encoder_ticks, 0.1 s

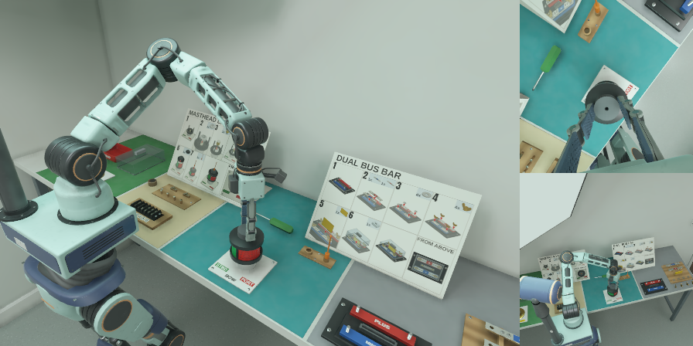R joints 5 53 -80 114 58 68 117, 241 -383 141, 1 -1 -100, -72 -70 0, 51. Torso joints 399. Base. Camera -367 -749 712, 76 42 -49, 51 -86 4
2100,2651,1138,3344,2713,2822,3376,51,399,0,0,2048

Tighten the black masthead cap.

2099,2652,1136,3345,2711,2825,3383,62,399,0,0,2048
